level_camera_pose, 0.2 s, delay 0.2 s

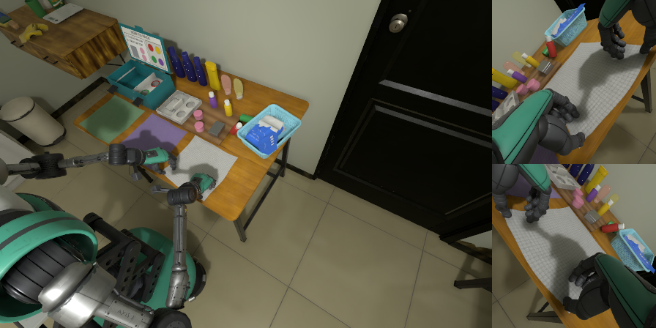R -230 801 365, 0 100 -1, 19 1 98, 27, tips 15 26 124, 21 67 125, 4 67 125, -12 67 122, -28 69 109. L -384 801 468, 0 100 1, -82 0 -58, 26, tips 15 -26 124, 21 -67 125, 4 -67 125, -12 -67 122, -27 -70 109. Base. Camera 1528, -6 86 51, 100 7 0
R443700341500600499519501598027t500500500i500500500m500500500r500500500l500500500 L404700367500600501418500442026t500500500i500500500m500500500r500500500l500500500 B500500500

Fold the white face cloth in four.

R443701341500600499519501598014t500507500i500493500m500494500r500492500l500491500 L404701367499600500418500442014t500494500i500508500m500506501r500508500l500509500
